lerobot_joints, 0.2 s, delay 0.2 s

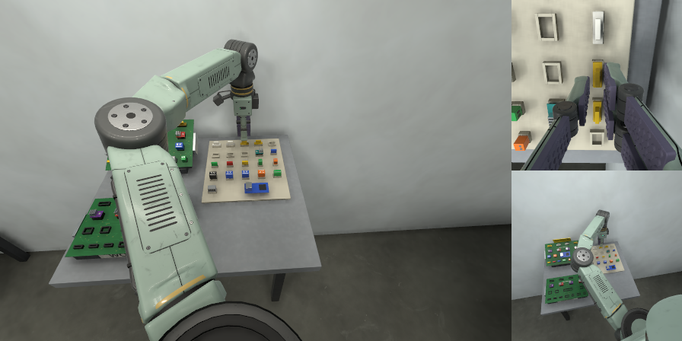R joints -20 104 97 66 74 90 -124, 842 -148 60, -1 0 -100, 98 -21 -1, 13. Torso joints 618. Base. Camera 234 -22 528, 67 -18 -72, -26 -96 0
{"j1.pos": -19.7, "j2.pos": 104.2, "j3.pos": 97.0, "j4.pos": 66.3, "j5.pos": 74.0, "j6.pos": 89.9, "j7.pos": -123.5, "grip.pos": 11, "t1.pos": 617.7, "forward.pos": 0.0, "left.pos": 0.0, "turn_left.pos": 0.0}

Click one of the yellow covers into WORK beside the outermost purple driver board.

{"j1.pos": -19.9, "j2.pos": 104.1, "j3.pos": 97.1, "j4.pos": 66.7, "j5.pos": 74.3, "j6.pos": 89.4, "j7.pos": -123.6, "grip.pos": 11, "t1.pos": 617.7, "forward.pos": -0.1, "left.pos": 0.2, "turn_left.pos": 0.0}
